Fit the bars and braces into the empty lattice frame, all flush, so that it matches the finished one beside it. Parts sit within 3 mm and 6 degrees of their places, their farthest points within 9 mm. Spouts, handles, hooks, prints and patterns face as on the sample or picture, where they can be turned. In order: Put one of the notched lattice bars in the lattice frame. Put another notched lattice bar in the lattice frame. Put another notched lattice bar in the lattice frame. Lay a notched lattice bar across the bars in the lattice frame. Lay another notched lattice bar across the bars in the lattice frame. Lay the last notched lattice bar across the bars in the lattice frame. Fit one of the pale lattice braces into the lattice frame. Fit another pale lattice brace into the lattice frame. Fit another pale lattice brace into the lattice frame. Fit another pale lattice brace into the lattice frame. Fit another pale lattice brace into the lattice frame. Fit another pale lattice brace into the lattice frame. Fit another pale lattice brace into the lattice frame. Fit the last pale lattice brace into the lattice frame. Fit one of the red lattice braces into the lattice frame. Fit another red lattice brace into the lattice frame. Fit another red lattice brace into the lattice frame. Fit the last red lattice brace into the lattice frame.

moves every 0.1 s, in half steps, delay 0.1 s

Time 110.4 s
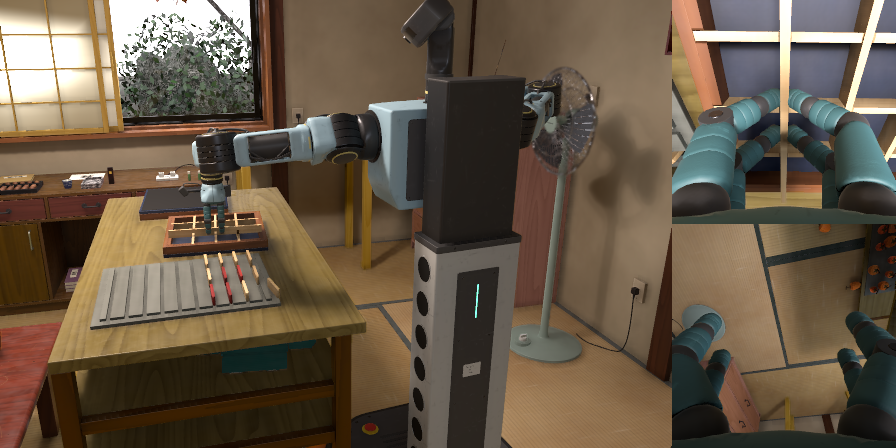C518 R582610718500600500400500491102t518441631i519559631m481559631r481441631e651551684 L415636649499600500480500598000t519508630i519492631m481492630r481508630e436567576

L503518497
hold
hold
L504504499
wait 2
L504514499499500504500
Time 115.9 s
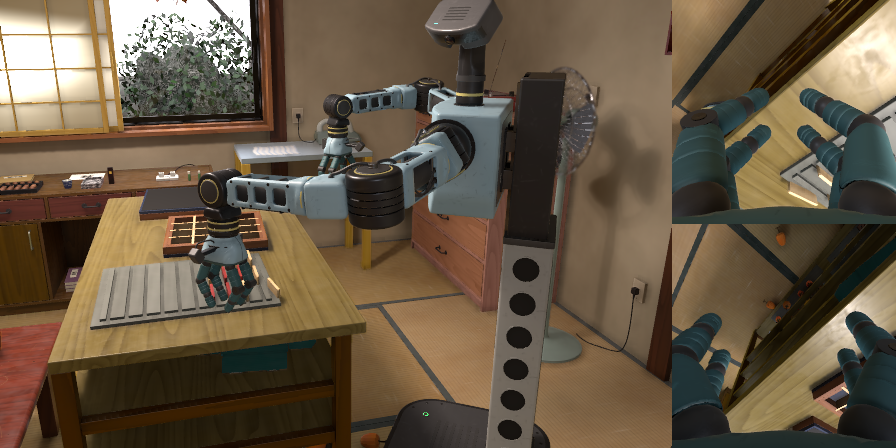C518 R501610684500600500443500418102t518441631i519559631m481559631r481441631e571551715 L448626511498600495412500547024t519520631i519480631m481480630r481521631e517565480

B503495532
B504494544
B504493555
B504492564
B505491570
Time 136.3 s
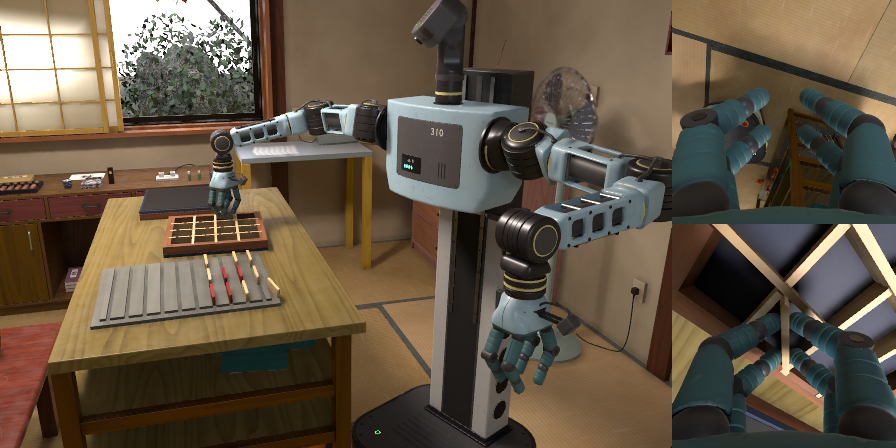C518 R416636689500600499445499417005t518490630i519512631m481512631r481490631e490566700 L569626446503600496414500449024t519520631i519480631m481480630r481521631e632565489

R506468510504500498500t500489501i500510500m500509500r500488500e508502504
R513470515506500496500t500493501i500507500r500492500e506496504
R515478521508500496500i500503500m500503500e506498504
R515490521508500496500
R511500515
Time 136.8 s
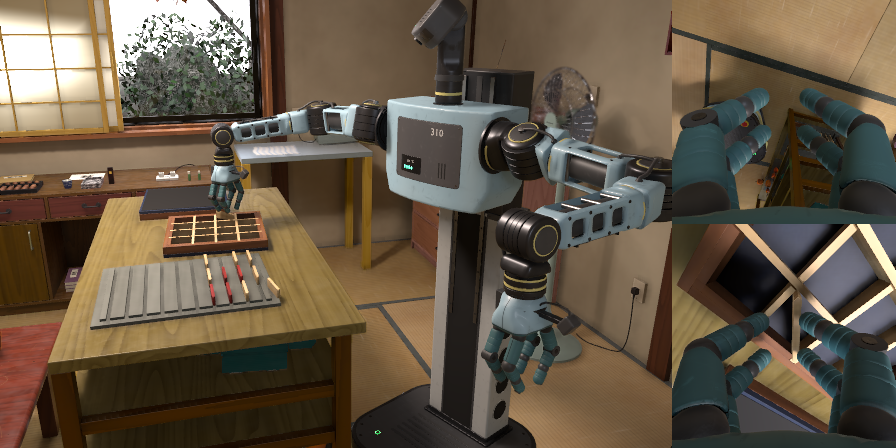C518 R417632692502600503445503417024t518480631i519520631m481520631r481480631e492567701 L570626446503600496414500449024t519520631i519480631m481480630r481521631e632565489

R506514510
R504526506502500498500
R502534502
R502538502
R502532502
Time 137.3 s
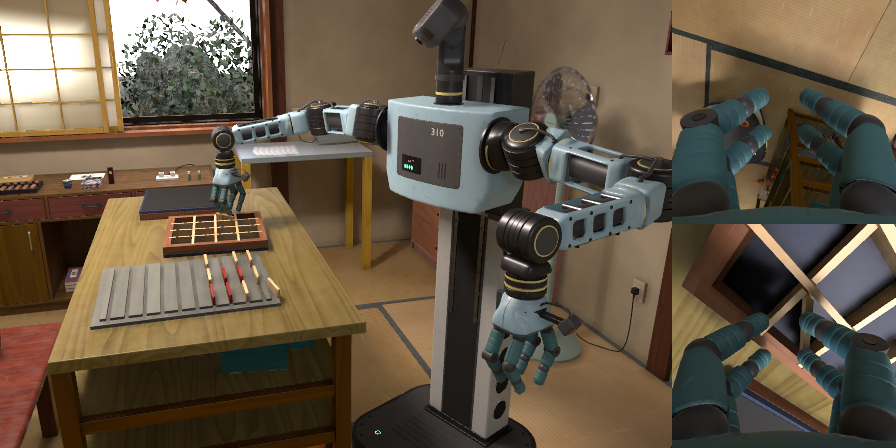C518 R418636693503600504445505417023t518480631i519520631m481520631r481480631e491566701 L570626446503600496414500449024t519520631i519480631m481480630r481521631e632565489

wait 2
Rm500502501
Ri500503502m500503502
hold
R502508504m500504502
R502502504i500504502
R502496504i500504502m500504502
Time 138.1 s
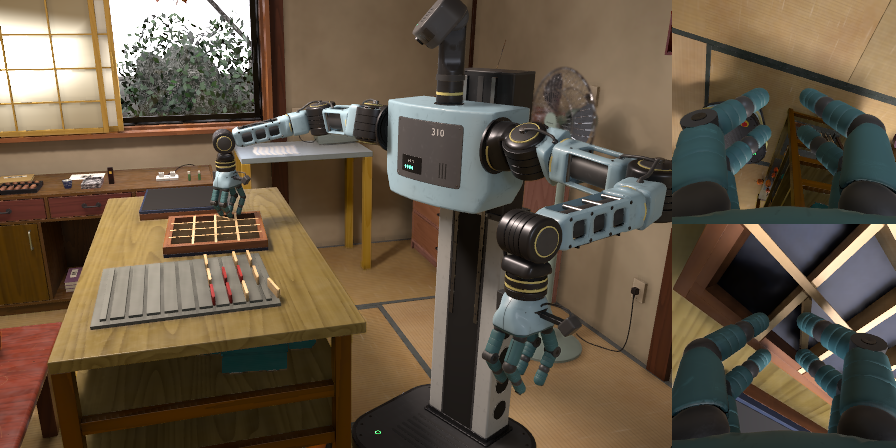C518 R418636693502600504445504417023t518480631i519519631m481519631r481480631e491566701 L570626446503600496414500449024t519520631i519480631m481480630r481521631e632566489

R502492502i500504502m500504502
R502488496
R503484484500502500500i500501500m500502500
R510482461500508500500i500499499m500499499
R517484433500516500500i500498499m500498499
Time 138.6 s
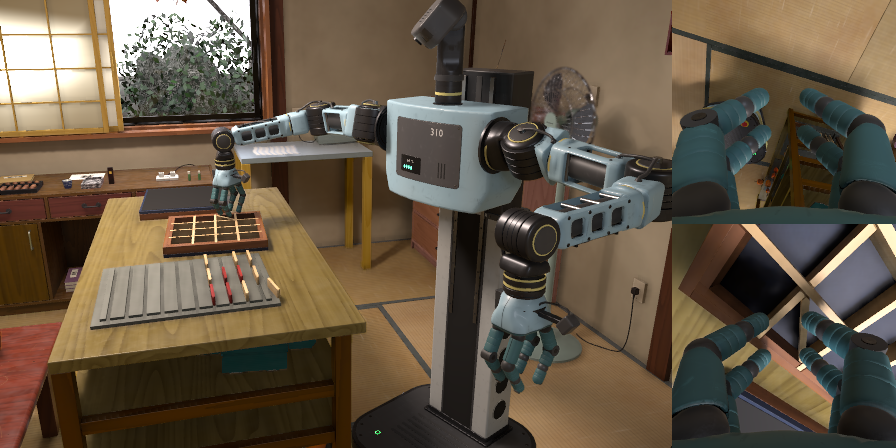C518 R419634691503600504444505418025t518480631i519522632m481522632r481480631e491566701 L569626446503600496414500449024t519520631i519480631m481480630r481521631e632565489

R523486405498522502500m500498499
R526490385498526502500
R528494372496528502500e486504491
R529496366496528500500
R529498364496530500500
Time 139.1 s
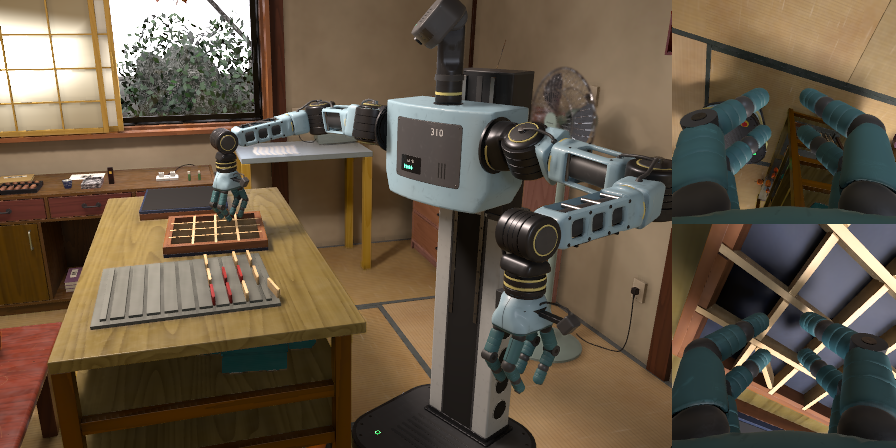C518 R423632668502600503430504429024t518480631i519521631m481520631r481480631e490566700 L570626446503600496414500449024t519520631i519480631m481480630r481521631e632565489

R531498364498530500500
R531500364498530502500
R531500362496530502500
R531500362496530502500
R531500364496530500500
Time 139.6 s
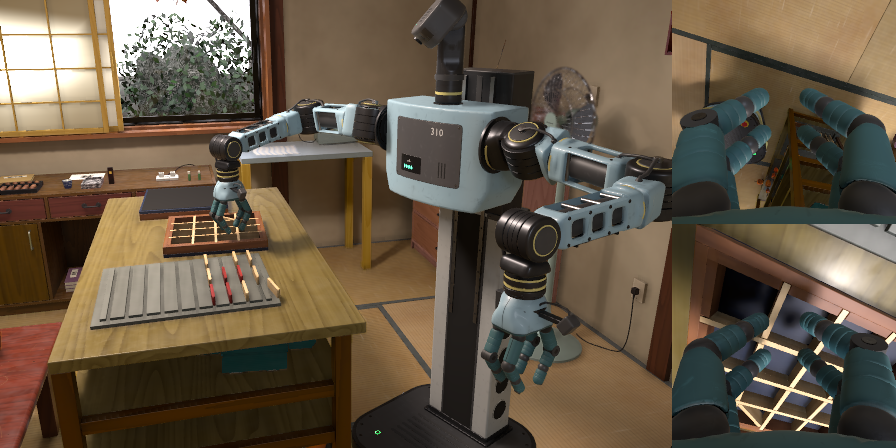C518 R429632639502600502416503446024t518480631i519521631m481520631r481480631e480564693 L570626446503600496414500449024t519520631i519480631m481480630r481521631e632565489

R529502366496530500500
R530504372496528502500
R526510385496528502500
R523512405496528502500
R517516429498524500500e465490450 Le498500498
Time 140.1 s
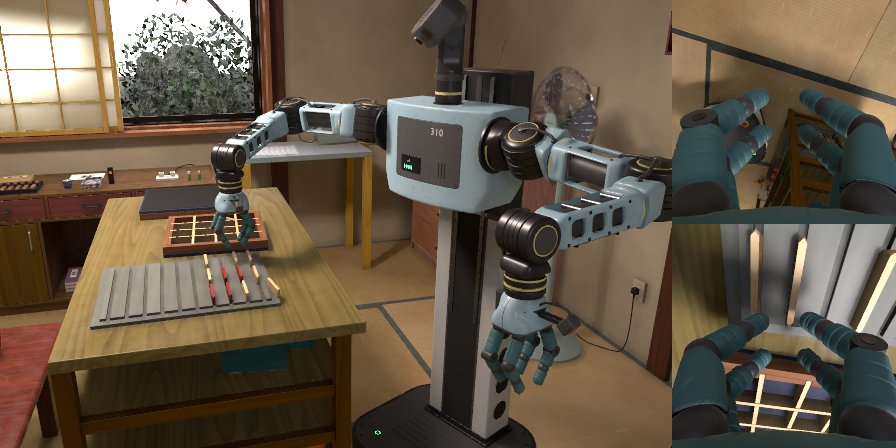C518 R435634614501600501407501464024t518480631i519521631m481520631r481480631e468561680 L570626446503600496414500449024t519520631i519480631m481480630r481521631e632565489

R512516455498520500500
R505512476
R504508490498506502500
hold
hold
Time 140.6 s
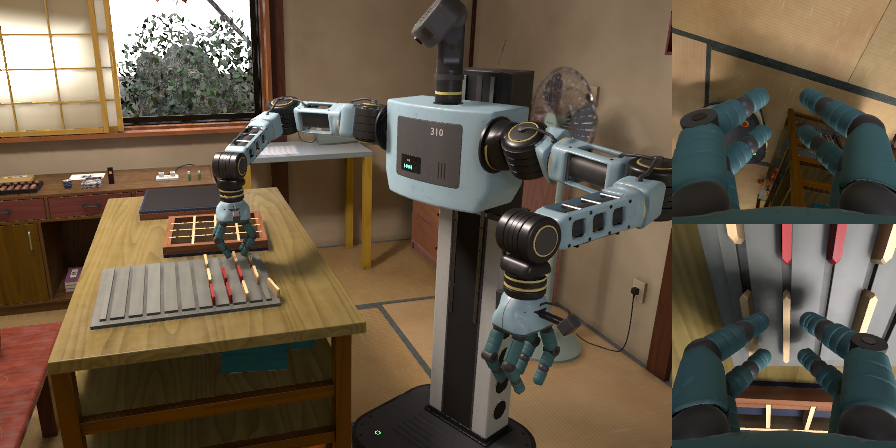C518 R436636608500600500404500473024t518480631i519521631m481520631r481480631e465560675 L570626446503600496414500449024t519520631i519480631m481480630r481521631e632565489

hold
R500516502t500505500i500494500m500495500r500505500
R498532504
R498530504500502500500t500505500i500494500m500495500r500505500
Rt500505500i500494500m500495500r500505500
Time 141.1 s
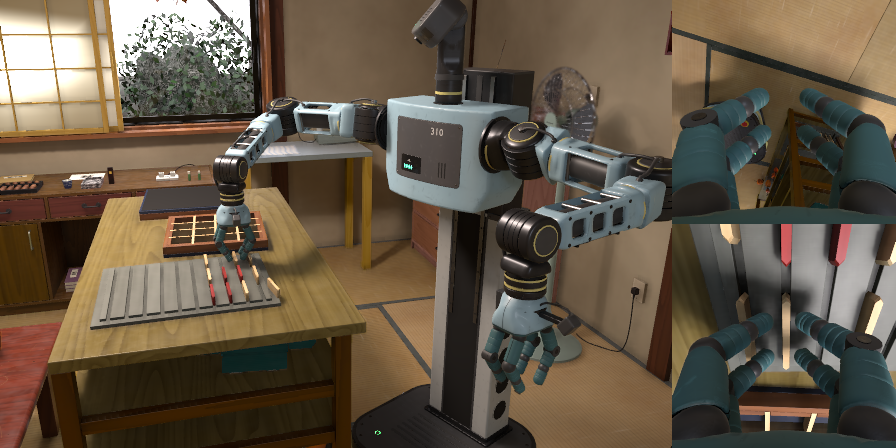C518 R436640608500600500404500473014t518485631i519515631m481516631r481484631e465561675 L570626446503600496414500449024t519520631i519480631m481480630r481521631e632565489

R500506502t500505500i500494500m500495500r500505500
Rt500505500i500494500m500495500r500505500
Rt500505500i500494500m500495500r500505500
Rt500505500i500494500m500495500r500505500
Rt500499500i500499499m500499500r500505500
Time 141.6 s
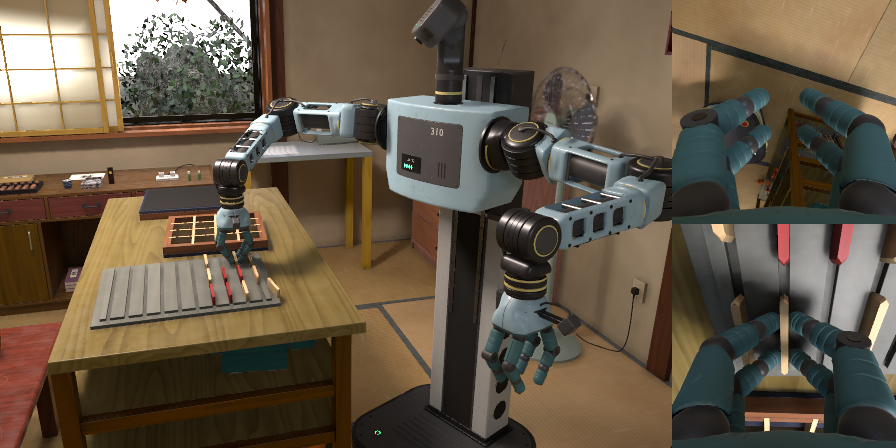C518 R436641608500600500404500474003t518491632i519510632m481511632r481490631e465561675 L570626446503600496414500449024t519520631i519480631m481480630r481521631e632565489

R502500502t500507496i500488494m500489495r500510495
R502490502t500519489i500471482m500472483r500526484
R500474502t500529481i500459468m500460468r500538469
R497452512t500530479i500457463m500458464r500540465
R491440524498504500500t500529480
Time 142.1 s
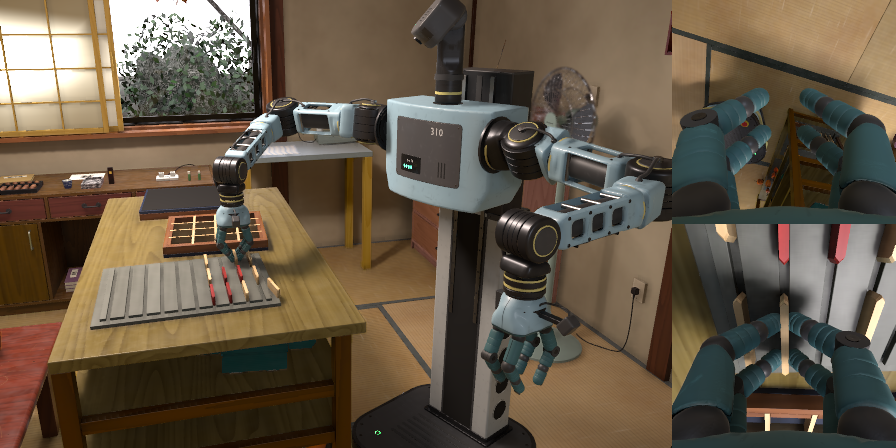C518 R435637608500600500404500474000t518493630i519508631m481509631r481493630e465561676 L569626446503600496414500449024t519520631i519480631m481480630r481521631e632565489

R478440549498514500500r500539466
R468452576498522498500
R455466600498530498500
R452480615498532498500
R448488621498534500500
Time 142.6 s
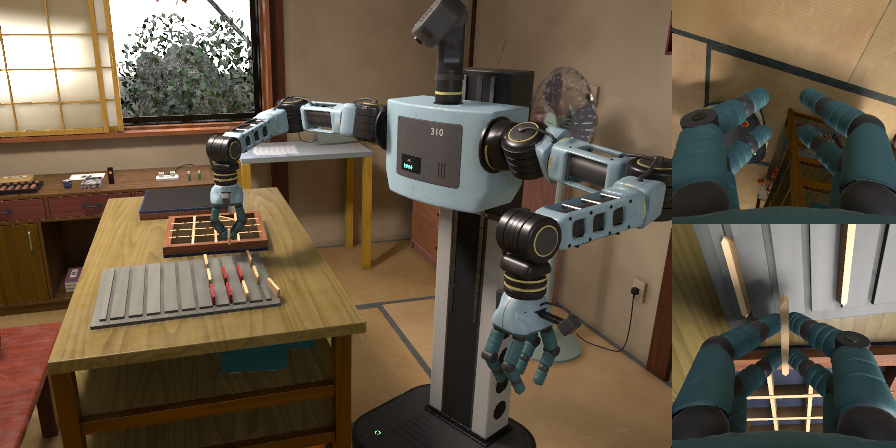C518 R428628623501600498401500488000t518493630i519508631m481509631r481493630e473561686 L570626446503600496414500449024t519520631i519480631m481480630r481521631e632565489

R446496623498534502500
R446498625498536502500
R446500625498536502500
R446500625498536502500e525510519
R446500623498536502500e517510511
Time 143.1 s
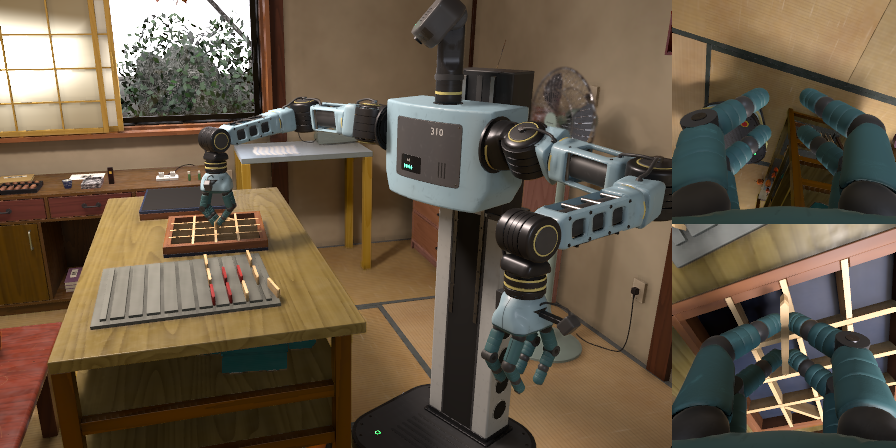C518 R417627649499600496401500514000t518493630i519508631m481509631r481493630e480563694 L570626446503600496414500449024t519520631i519480631m481480630r481521631e632565489

R446500623498534502500e510510507
R446502623500534502500
R448506619500534502500
R451510611500536502500
R459516594500534504500
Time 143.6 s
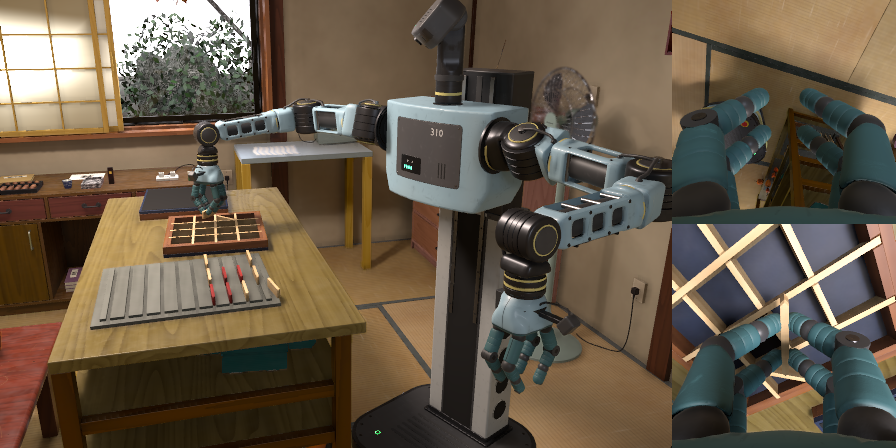C518 R406628674498600494408500538000t518493630i519508631m481509631r481493630e481564694 L569626446503600496414500449024t519520631i519480631m481480630r481521631e632565489

R466520578500532504500t500528481
R477520553500526504500
R486518533500520502500
hold
R498504506
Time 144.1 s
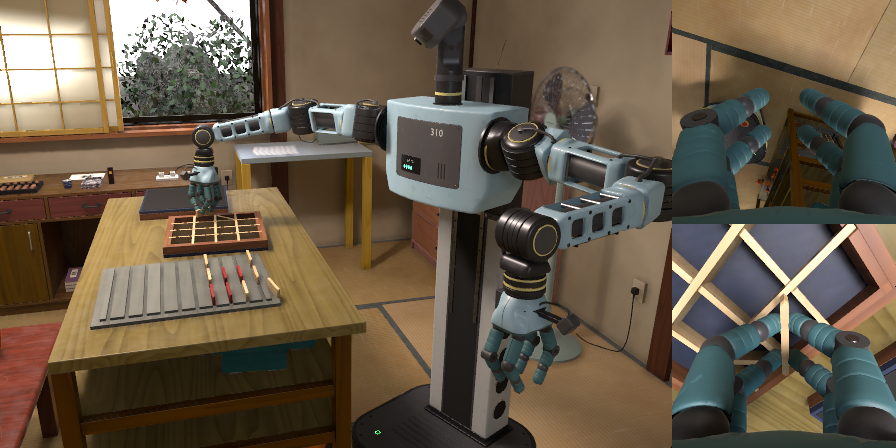C518 R400632685496600494416500554000t518493630i519508631m481509631r481493630e478563692 L569626446503600496414500449024t519520631i519480631m481480630r481521631e632565489

hold
hold
hold
R500508500500502500500
R498516500502504500500
R500516502
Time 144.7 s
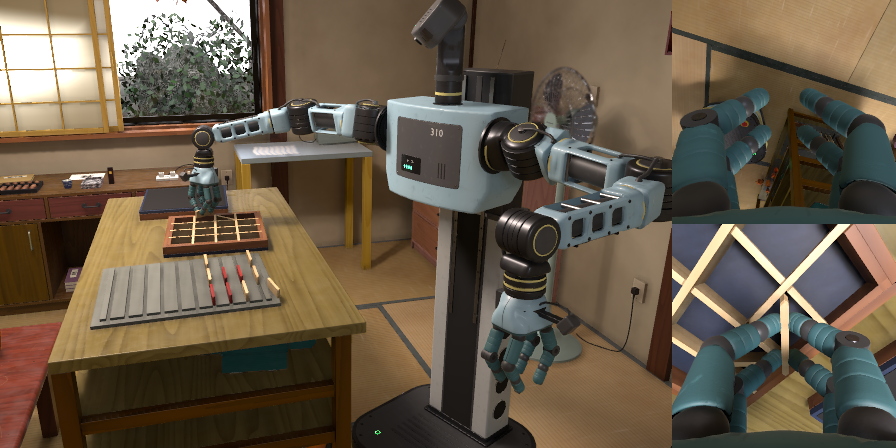C518 R400634685496600495417499555000t518493630i519508631m481509631r481493630e478563691 L570626446503600496414500449024t519520631i519480631m481480630r481521631e632565489

R502510504
R502506502506500498500
R500506500510500494500
R500510496512500491500
R500512498
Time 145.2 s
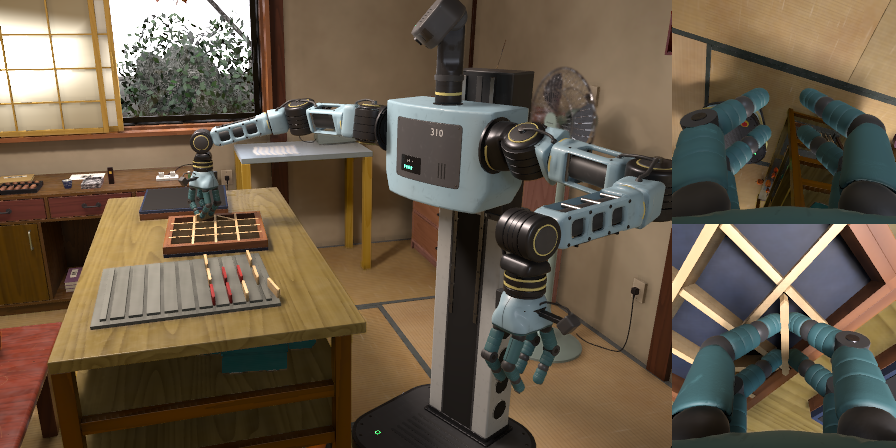C518 R400636686498600499417499556000t518493630i519508631m481509631r481493630e475563689 L570626446503600496414500449024t519520631i519480631m481480630r481521631e632565489

R502510498
hold
Rt501527482m500458463
R502504500
hold
hold
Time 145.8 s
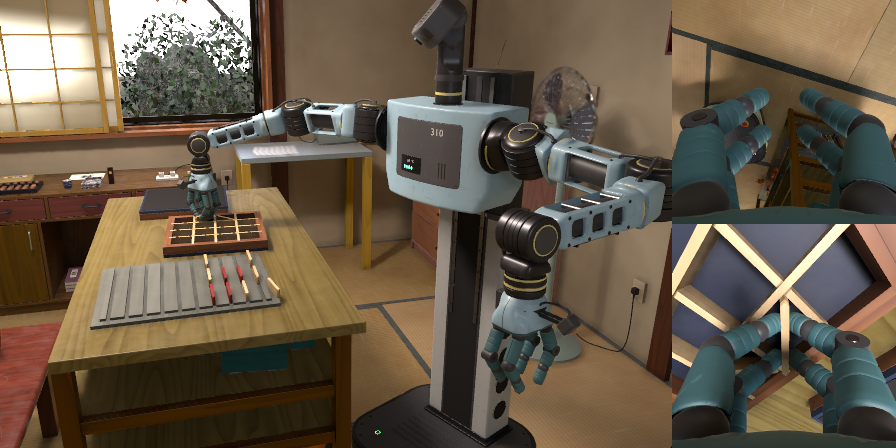C518 R400637685500600501417499556000t519493630i519508631m481509631r481493630e474563688 L570626446503600496414500449024t519520631i519480631m481480630r481521631e632565489

Rt500515492i500475485m500475485r500523486
R502500500t499500500i500499500m500501500r500501500
R502496500t500498500i500502500m500502500r500498500
R502492500t500496500i500504500m500504500r500496500
R506480498500500498500t500490500i500510499m500509500r500489500
R512470493498500498500t500489501i500510499m500509500r500489500
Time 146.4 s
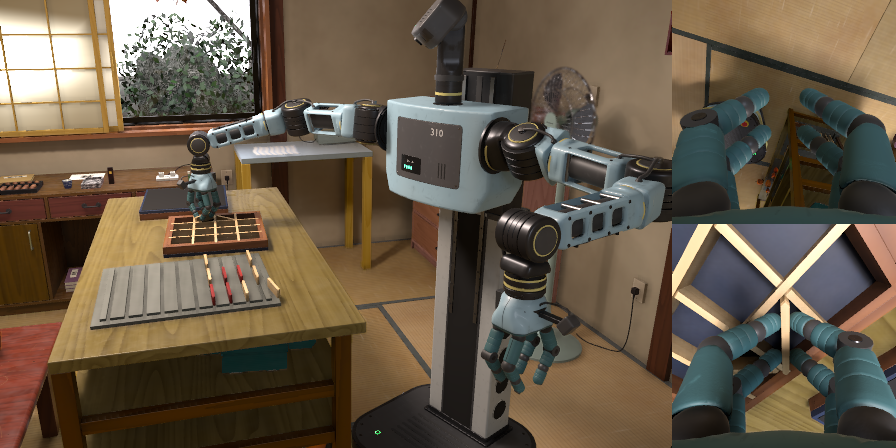C518 R400637685500600501417499556007t518489630i519512631m481513631r481490631e475563688 L569626446503600496414500449024t519520631i519480631m481480630r481521631e632566489

R518470491496500496500t500493501i500507500m500506500
R523478489494500494500r500496500
R521490489496498492500t500499500
R517498489496498494500
R512512493
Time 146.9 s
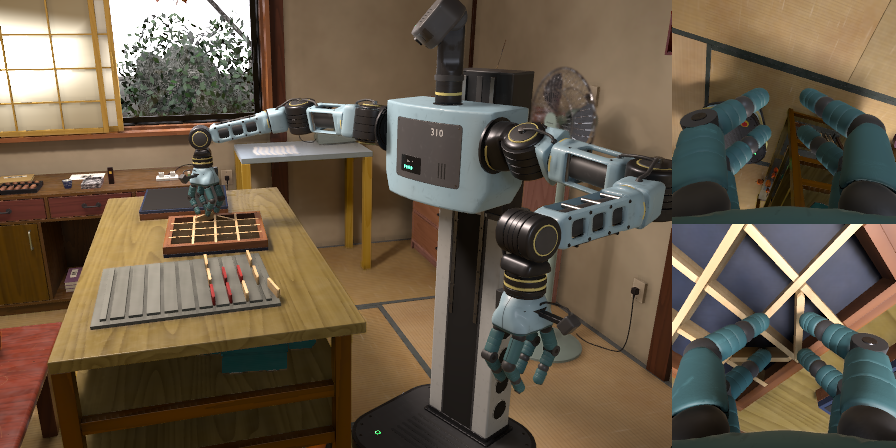C518 R403632683503600498417504555024t518480631i519521631m481520631r481480631e477563690 L570626446503600496414500449024t519520631i519480631m481480630r481521631e632565489

R506522498
R504530500
R502534502i500499500
R502528502
hold
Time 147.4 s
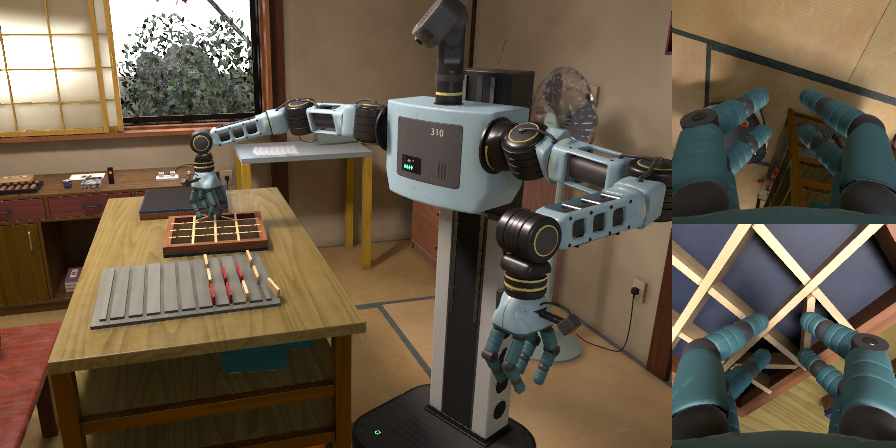C518 R404636683504600498417505555025t518480631i519521631m481520631r481480631e476563690 L570626446503600496414500449024t519520631i519480631m481480630r481521631e632565489

hold
hold
R502506502i500499501m500501501
R502498500
R502494500
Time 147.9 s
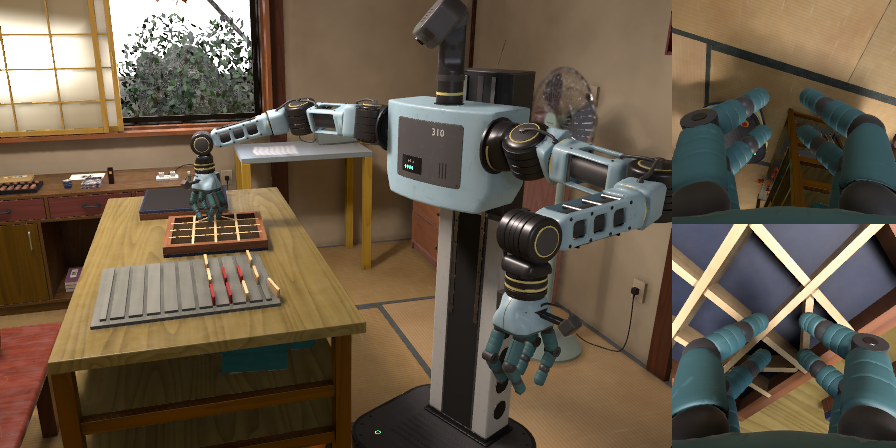C518 R404636683503600498417504555024t518480631i519520631m481519631r481480631e476563690 L570626446503600496414500449024t519520631i519480631m481480630r481521631e632566489

R502490500
R504484490
R507480478500496500500
R512482449500486500500i500501500
R516484425500478500500
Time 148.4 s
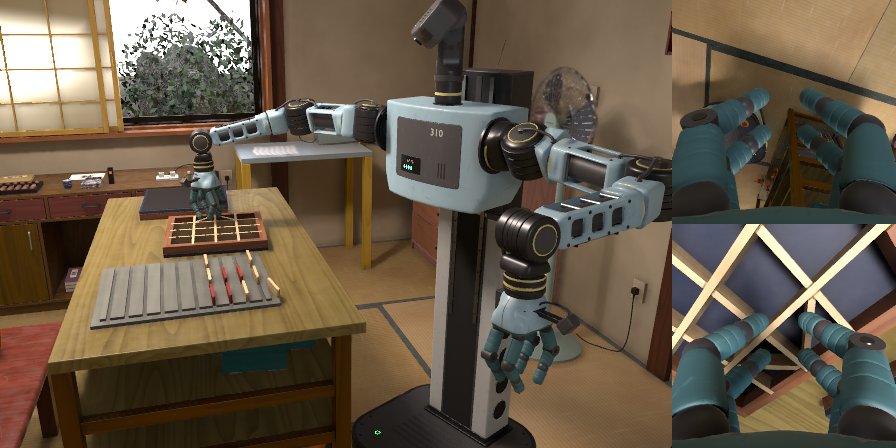C518 R405634680504600498416505554023t518480631i519519632m481521631r481480631e477563690 L570626446503600496414500449024t519520631i519480631m481480630r481521631e632565489

R519490399500470502500
R522492385500466502500
R524496377500464502500
R526496375500464502500
R526498373500464502500
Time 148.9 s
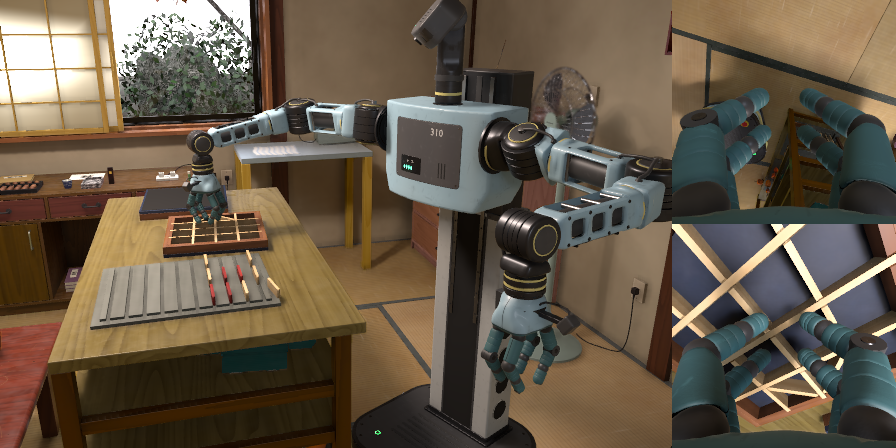C518 R408632659503600500406503534024t518480631i519520632m481521631r481480631e475563689 L569626446503600496414500449024t519520631i519480631m481480630r481521631e632565489

R526500375498466502500e466488464 Le498500498
R524500375498466500500e464486456
R524498375498464500500e463484448
R524500375498464502500e461486442
R524500375498464502500e461486436
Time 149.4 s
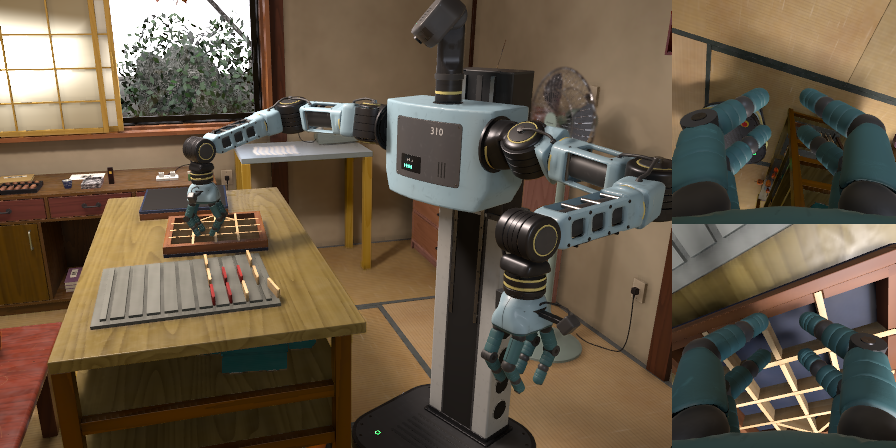C518 R413633632502600500400502509024t518480631i519520632m481521631r481480631e468560680 L570626446503600496414500449024t519520631i519480631m481480630r481521631e632565489

R524504379498466502500
R522504387498466502500
R519508405498466502500
R516512423498468502500
R512516449498474502500
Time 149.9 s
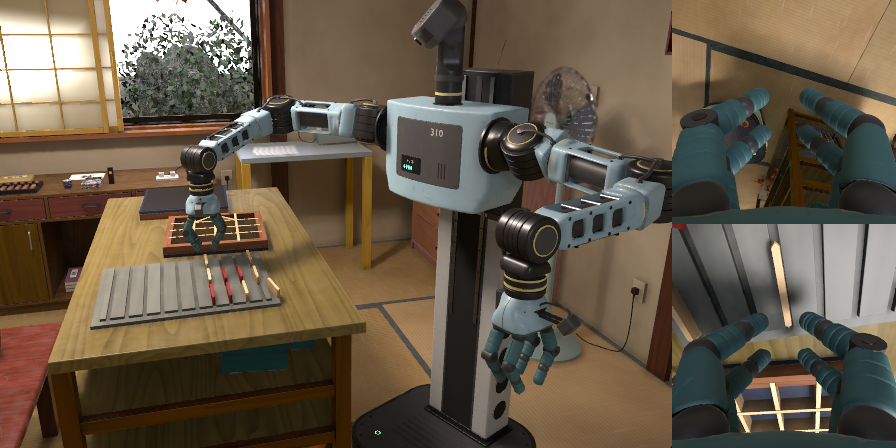C518 R417634608501600500401501484024t518480631i519520632m481521631r481480631e461559667 L570626446503600496414500449024t519520631i519480631m481480630r481521631e632566489

R509514470498480502500
R505510486
hold
hold
hold
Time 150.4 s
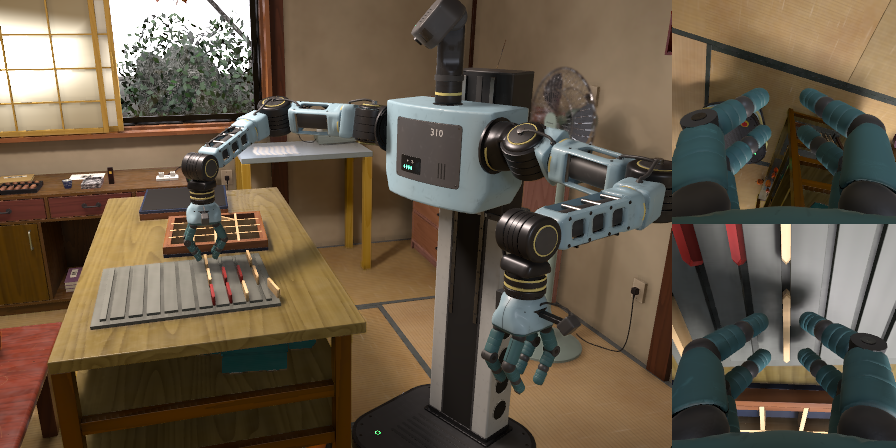C518 R418636603500600500404500473024t518480631i519520632m481521631r481480631e460559664 L570626446503600496414500449024t519520631i519480631m481480630r481521631e632566489

R498518502t500504500i500494499m500494499r500504500
R498534502500500498500
R498534502t500504501i500494500m500494500
Rt500504500i500495500m500496500r500504500
Rt500505500i500495500m500496500r500504500
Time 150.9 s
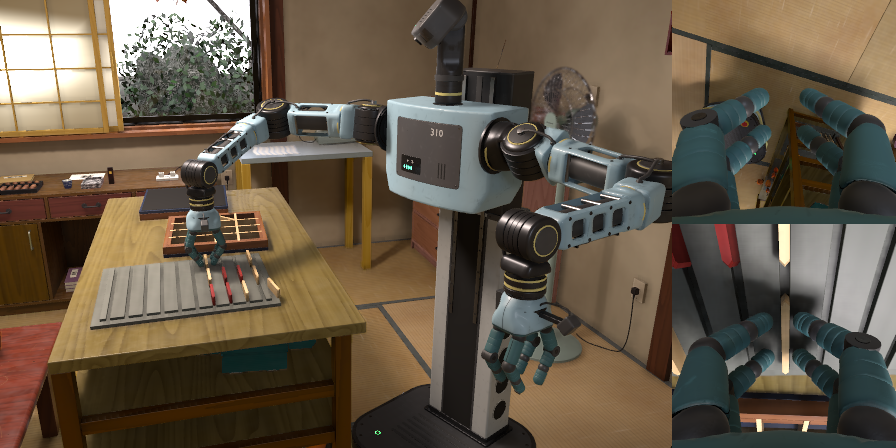C518 R418641603501600500404501473013t518484631i519514631m481514631r481484631e459561662 L570626446503600496414500449024t519520631i519480631m481480630r481521631e632566489

Rt500506500i500495500m500495500r500504500
Rt500505500i500495500r500504500
Rt500505500i500495500m500496500r500504500
Rt500501500i500499500m500495500r500504500
R500500502m500501500r500504501
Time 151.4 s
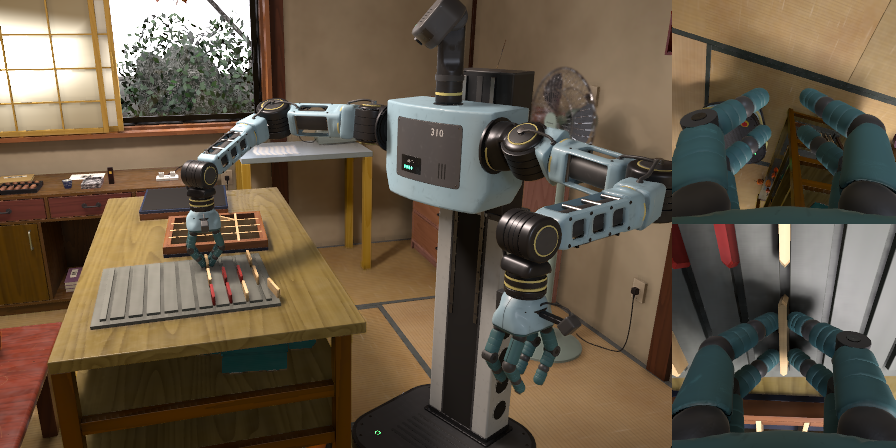C518 R418641603501600500404501473004t518490632i519510632m481510631r481489631e459561662 L570626446503600496414500449024t519520631i519480631m481480630r481521631e632566489

R500490502t500503499i500497499m500498499r500501500
R500474504t500515493i500479490m500481490r500518491
R503452514500498500500t500525485i500464475m500465476r500533477
R507438528500496500500t500531478i500457462m500458464r500541465
R513440555500488500500m500459465r500540466
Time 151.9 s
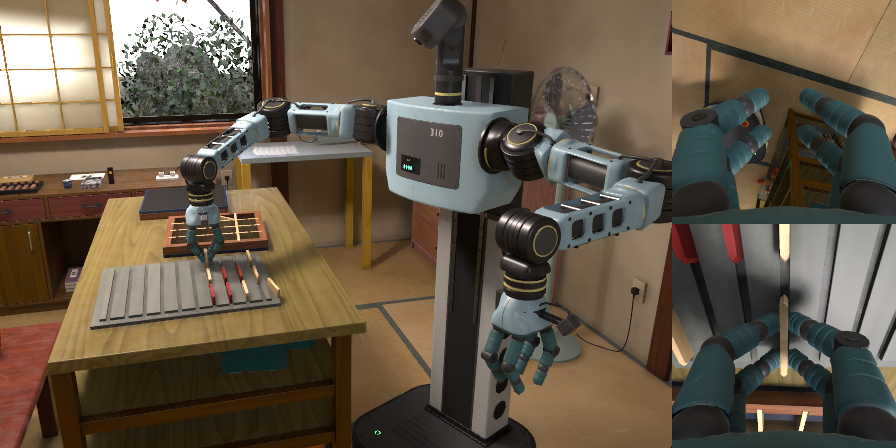C518 R418635604501600500404501472000t518493630i519508631m481508630r481492630e460559665 L569626446503600496414500449024t519520631i519480631m481480630r481521631e632566489

R518452583498478500500t500529480i500458463
R523466609498472500500
R528478625498468500500
R531490633498466498500
R531496637498466498500
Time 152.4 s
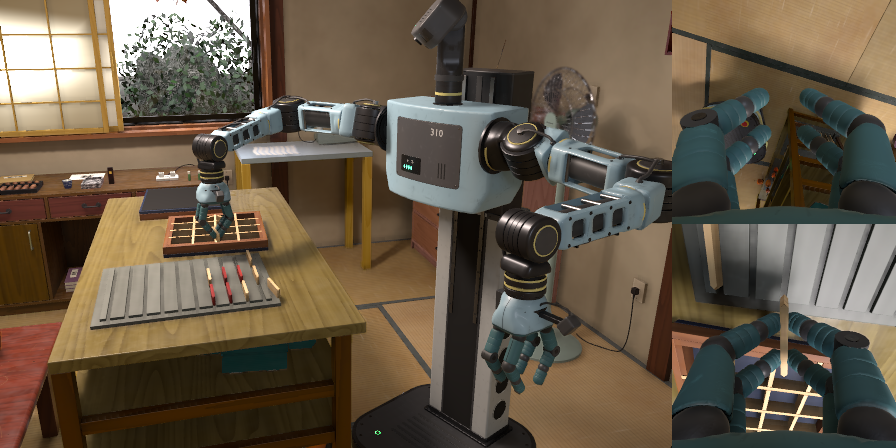C518 R423627625500600498411499455000t518493630i519508631m481508630r481492630e471561685 L570626446503600496414500449024t519520631i519480631m481480630r481521631e632566489

R531500637498466498500
R531500637498466498500e590534572
R531502639498464498500e587532562
R531504635498464496500e583532550
R531510633500464496500
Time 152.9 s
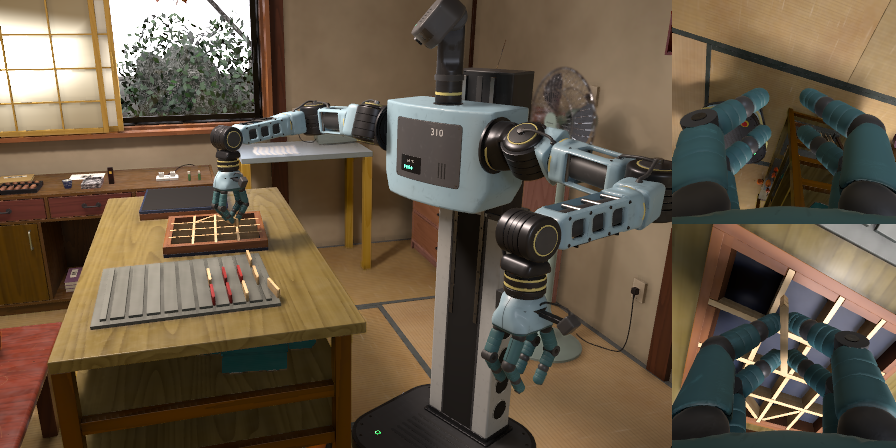C518 R429627653502600495425498434000t518493630i519508631m481508630r481492630e490567700 L570626446503600496414500449024t519520631i519480631m481480630r481521631e632566489

R528512625500466496500
R525518607500468498500
R520522587500470498500
R515522559500474498500
R508520538500480498500
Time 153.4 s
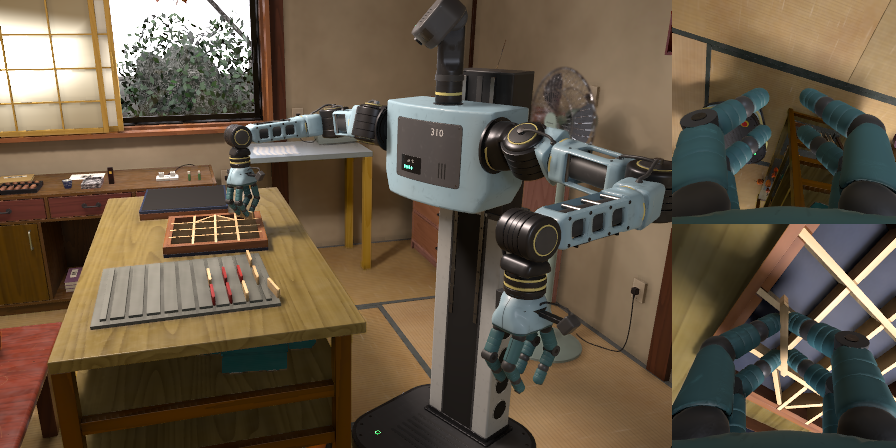C518 R433631674505600495442499419000t518493630i519508631m481508630r481492630e502570705 L570626446503600496414500449024t519520631i519480631m481480630r481521631e632566489

hold
R502506508
hold
hold
Rt500528481
hold
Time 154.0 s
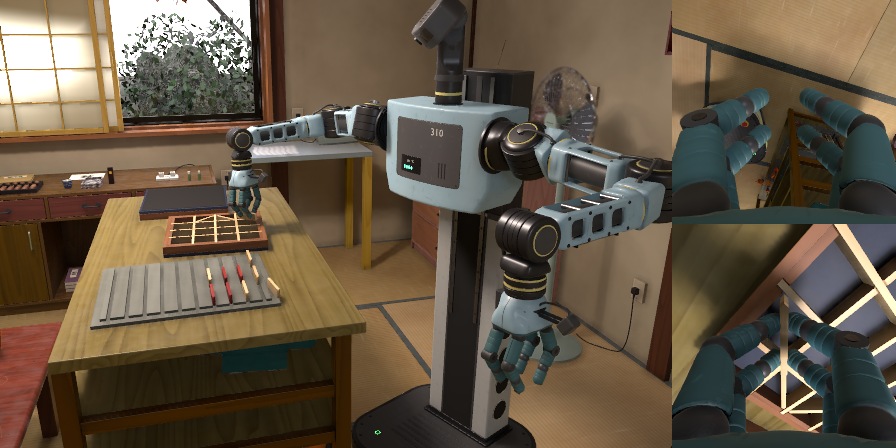C518 R434633676506600495446499416000t518493630i519508631m481508630r481492630e502570705 L570626446503600496414500449024t519520631i519480631m481480630r481521631e632566489

R502502500
R502510500
R502512502
R500510504
R500508502502500502500e502506500
R502508500504500508500e508508502
